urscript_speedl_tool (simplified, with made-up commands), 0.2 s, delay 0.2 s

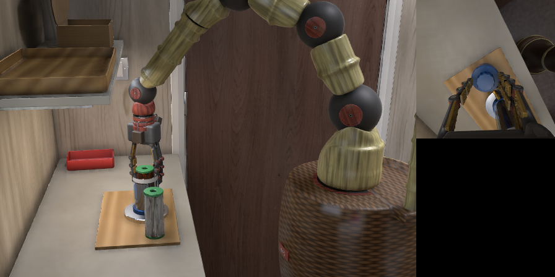R -192 601 1448, 0 100 1, 93 0 -37, 66. Base. Camera 676, 0 31 95, 100 0 0

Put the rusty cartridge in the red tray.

speedl(in_tool([-0.002, -0.001, -0.138, 0.07, -0.13, 0.18]), a=5)
rq_move(127)
set_base([0.000, 0.000, 0.00])
